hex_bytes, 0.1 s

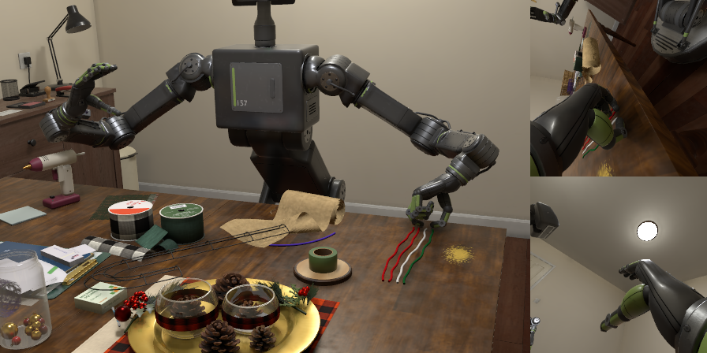R -397 258 1642, 93 0 -38, -1 -100 -1, 96, tips 15 -12 123, 21 106 124, 4 106 125, -13 107 122, -28 104 102. L 365 580 1424, -17 90 -39, 93 1 -37, 5, tips 17 -33 106, 18 -61 108, 6 -43 74, -10 -40 66, -22 -39 60. Camera 580, -1 29 96, 100 3 0

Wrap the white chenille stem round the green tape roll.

8008008008008008000008008008008008008008008008008008008008008008007CE804819800800800F1F800800800800800800800800800800800800800800800
